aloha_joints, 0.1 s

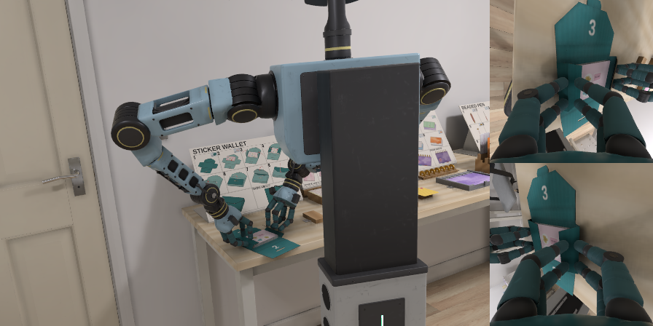R joints 47 6 -80 65 -95 61 -74, 370 122 830, -31 52 -80, 41 -69 -60, 7, tips 19 -11 132, 19 12 131, -19 12 131, -19 -11 131. L joints 54 83 -114 121 -132 10 -4, 300 239 828, 29 -49 -82, 42 -70 57, 8, tips 19 12 131, 19 -12 131, -19 -12 131, -19 12 131. Torso joints 795. Base. Camera -906 363 1350, 97 -12 -22, -14 -99 -8
[0.936, 1.452, -1.987, 2.106, -2.304, 0.178, -0.067, 0.07, 0.019, 0.012, 0.131, 0.019, -0.012, 0.131, -0.019, -0.012, 0.131, -0.019, 0.012, 0.131, 0.817, 0.099, -1.402, 1.130, -1.656, 1.066, -1.290, 0.06, 0.019, -0.011, 0.132, 0.019, 0.012, 0.131, -0.019, 0.012, 0.131, -0.019, -0.011, 0.131, 0.795, 0.000, 0.000, 0.000]

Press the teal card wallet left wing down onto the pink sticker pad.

[0.942, 1.454, -1.993, 2.105, -2.291, 0.174, -0.082, 0.06, 0.019, 0.012, 0.131, 0.019, -0.012, 0.131, -0.019, -0.012, 0.131, -0.019, 0.012, 0.131, 0.820, 0.096, -1.407, 1.145, -1.665, 1.063, -1.268, 0.05, 0.019, -0.011, 0.131, 0.019, 0.011, 0.131, -0.019, 0.011, 0.131, -0.019, -0.011, 0.131, 0.795, 0.000, 0.000, 0.000]
